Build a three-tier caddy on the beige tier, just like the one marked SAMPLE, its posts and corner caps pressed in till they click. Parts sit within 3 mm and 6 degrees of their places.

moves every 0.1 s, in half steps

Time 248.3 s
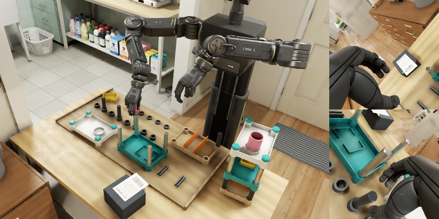C537 R473704521500600500464500407042t512512604i520567605m505567605r492534555l482533551e466637613 L522637458500600500578500563040t513487604i520435605m505434606r491466556l482467550e616601477

hold
R504498499
hold
hold
hold
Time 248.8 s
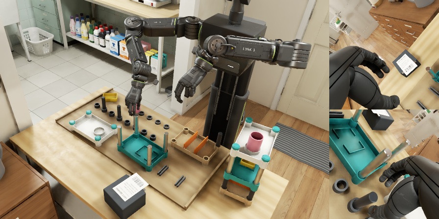C537 R473704520500600500464500407042t512512604i520567605m505567605r492534555l482533551e466637613 L522637458500600500578500563040t513487604i520435605m505434606r491466556l482467550e616601477

R502512501t500505500i500495500m500495500e499498489
R501528503502502501500
R501542503t500505500i500495500m500495500
R502546501t500504500i500494500m500495500
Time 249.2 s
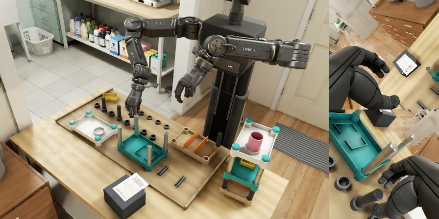C537 R473709521500600501463501407032t513517605i520562605m505562605r492534555l482533551e466638611 L522637458500600500578500563040t513487604i520435605m505434606r491466556l482467550e616601477

R502540501t500504500i500495500m500495500
R504530501t500504500i500494500m500495500
R502516501t500504500i500494500m500495500
Rt500504500i500494500m500495500
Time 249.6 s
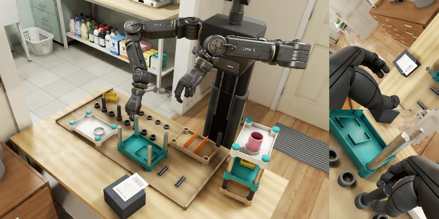C537 R473715521500600501463501407021t513521605i520554606m505555605r492534555l482533551e466641610 L522637458500600500578500563040t513487604i520435605m505434606r491466556l482467550e616601477

R502500501t500505500i500494500m500495500
Rt500505500i500494500m500495500
Rt500505500i500494500m500495500
Rt500500499i500499500m500497500
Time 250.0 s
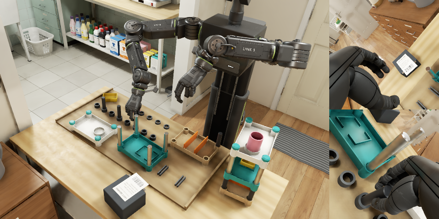C537 R473714520500600500463500407013t513524605i520549606m505550606r492534555l482533551e466641610 L522637458500600500578500563040t513487604i520435605m505434606r491466556l482467550e616601477

Rt500506498i499497498m500498498l500500499
R501496503t501511497i499495498m500497498r500500498l501500498
R501476503t501515496i499493498m500496498
R504452499m500495498r500500497l501500498
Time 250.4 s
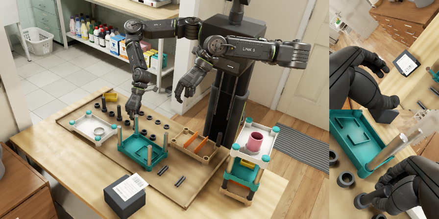C537 R473712521500600500463500407012t513525604i520549606m506551605r492534553l482533549e466640610 L522637458500600500578500563040t513487604i520435605m505434606r491466556l482467550e616601477

R515430494i499493497l501500498
R529422484m499494497r500500498
R551422469r500500498l500500498e498472468
R575430452e500470437
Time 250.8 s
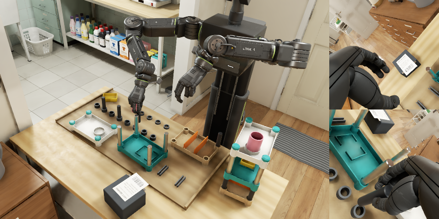C537 R479699517500600500463500407011t512525604i521549605m505550605r492534551l483533546e466636610 L522637458500600500578500563040t513487604i520435605m505434606r491466556l482467550e616601477

R594442439t502512496i498494498r500500498l500500498
R603454431
R608466431
R610474431r500501498l500501498e525494388
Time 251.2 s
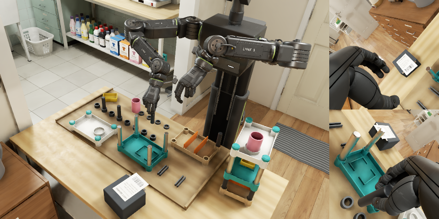C537 R497692505500600501463501407011t513526604i520549605m505550605r492533549l482533545e467633593 L522637457500600500578500563040t513487604i520435605m505434606r491466556l482467550e616601477

R612480430e535494385
R610484430e545496384
R611488428498498499500e553500387
R610492430t501512497i499493498m500495498r499501499l500501499e562502390
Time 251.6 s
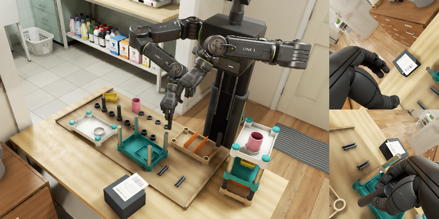C537 R516689492500600501464501407011t513526604i520549605m505550605r492534548l482534543e474632573 L522637457500600500578500563040t513487604i520435605m505434606r491466556l482467550e616601477

R612496430e572486393
R612500430e581486397
R610502430e587492405
R610506431e596508410
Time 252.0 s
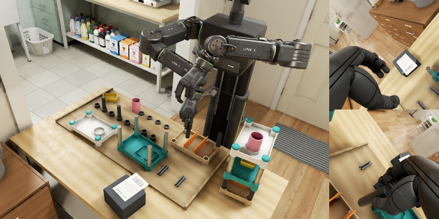C537 R536690479500600501464501407011t513526604i520549606m505550605r491535547l482535543e488630554 L522637457500600500578500563040t513487604i520435605m505434606r491466556l482467550e617600477

R607510433e596516421
R600514437e595534433 Le496502501
R581518449e580548451
R556520464
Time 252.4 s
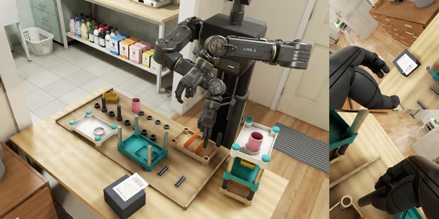C537 R553692468500600501464501407011t513526604i520549606m505550605r491535547l482535543e505634542 L523637457500600500578500563040t513487604i520435605m505434606r491466556l482467550e617601477

R529514482
hold
R499502502
hold
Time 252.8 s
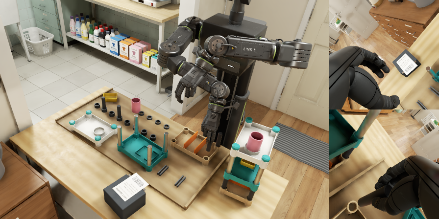C537 R555694466500600500464500407011t513526604i520549606m505550605r491535547l482535543e509637540 L522637457500600500578500563040t513487604i520435605m505434606r491466556l482467550e617600477

hold
hold
hold
R499498504
R496498505
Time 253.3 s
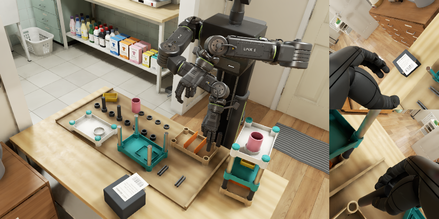C537 R555694466500600500464500407011t513526604i520549606m505550605r491535547l482535543e509637540 L523637457500600500578500563040t513487604i520435605m505434606r491466556l482467550e617600477

hold
hold
hold
R499514502e502522501
R499530502500502500500e503542503
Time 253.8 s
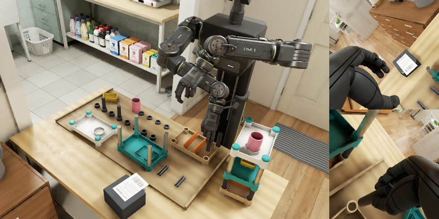C537 R555694466500600500464500407011t513526604i520549606m505550605r491535547l482535543e508638540 L523637457500600500578500563040t513487604i520435605m505434606r491466556l482467550e617600477

R499546504e504554506
R501552504e506552506
R501546504498500499500e506548506
R501534504e504540508
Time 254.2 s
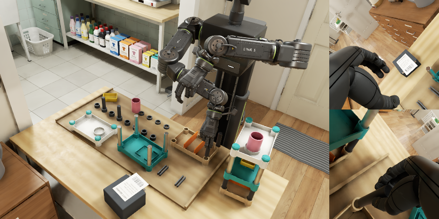C537 R555703466500600500463500407011t513526604i520549606m505550605r491535547l482535543e509647541 L523637457500600500578500563040t513487604i520435605m505434606r491466556l482467550e617601478

R499520504
R499514502
R499512502i498492497r500501500
R501512503
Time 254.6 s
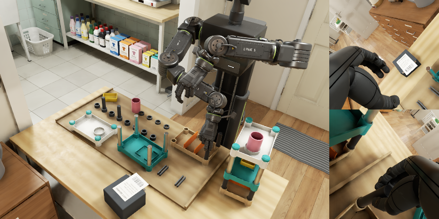C537 R555707466500600500463500407011t513526604i520549606m505550605r491535547l482535543e510651542 L523637457500600500578500563040t513487604i520435605m505434606r491466556l482467550e617601477

R499514504
R499514504
R499510504
hold
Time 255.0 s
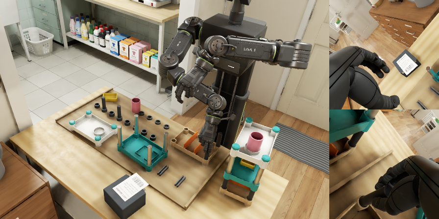C537 R555709466500600500463500407011t513525604i520549606m505550605r491536547l482535542e510652542 L523637457500600500578500563040t513487604i520435605m505434606r491466556l482467550e617601477

R501500503
hold
hold
R499508504t501510497i499494498m500496499
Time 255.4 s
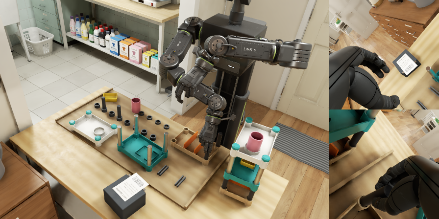C537 R555709466500600500463500407011t513525604i520549605m505550605r491536547l482535542e510652542 L523637457500600500578500563040t513487604i520435605m505434606r491466556l482467550e617601478

R499518504t500503499i500498499m500499499e505522504
R499534504502500501500t500499500i500501500m500501500e510538508
R497548501t500499500i500502500m500502500e514542509
R499548497t500498500i500503500m500502500e517536506
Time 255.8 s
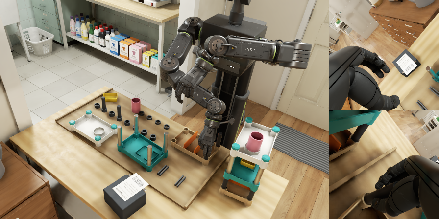C537 R555715466500600501464501407015t512524604i520550605m505552605r491536547l482535542e512657543 L523637457500600500578500563040t513487604i520435605m505434606r491466556l482467550e616601478

R499542496t500498500i500503500m500502500e519534506
R499536496t500495500i500507500m500505500r500499501l500500501e519534506
R498532499t500490500i500513500m500511500r500498503l501498502e516532508
R499530502t500486500i500515500m500514500r500499505l500499503
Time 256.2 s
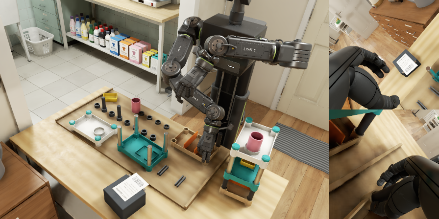C537 R555722465500600501463501407031t512516605i521560605m505560605r491534549l482534544e515663544 L523637457500600500578500563040t513487604i520435605m505434606r491466556l482467550e617601478

R499528502t500490500l501498504
R499526502m500506500r500500502l500499505
R499530504t501500500r500500502e510524508
R499530504t500501500
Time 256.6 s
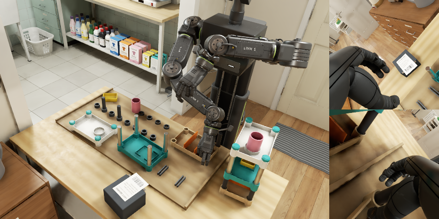C537 R555723465500600500464500407046t513509605i520568605m505568605r492534553l482532549e516665545 L523637458500600500578501563040t513487604i520435605m505434606r491466556l482467550e616600477

Rt500501500r500500502
Rr500500502
hold
Rl501500501
R498524506t500502500i499498500m500498500
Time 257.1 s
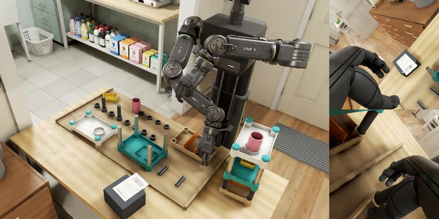C537 R555723465500600500464500407046t512510604i520568605m505568605r492534555l482532550e517665545 L523637458500600500578500563040t513487604i520435605m505434606r491466556l482467550e616601477

R498504506t500505500l500501500
R498478506t500502500
R498436506
R501398504e470444490
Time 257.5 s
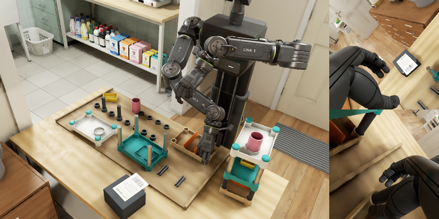C537 R554720465500600501463501407041t513513605i520566605m505567605r492534555l482533550e515664545 L522637457500600500578500563040t513487604i520435605m505434606r491466556l482467550e616601478

R500390506e472428484
R497404508e473422485
R482430517e466434495
R461452529e448440510
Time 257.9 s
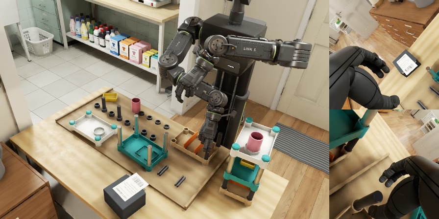C537 R554702466500600500464500407041t513512605i520566605m505567605r492534555l482533550e509652543 L523637458500600500578500563040t513487604i520435605m505434606r491466556l482467550e617600478

R433466547e423430529
R411472565e409428545
R396476577e400440565
R390480581e405446576
